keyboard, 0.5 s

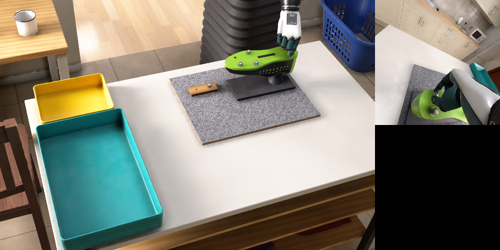R 396 1084 1446, 1 100 1, -3 1 -100, 1, tips 15 35 124, 16 57 125, 6 45 63, -10 42 57, -22 41 52. Base. Camera 2097, 3 71 70, 100 -4 0

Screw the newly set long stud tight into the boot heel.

> e55 j1 x1 ring 0 2 -1
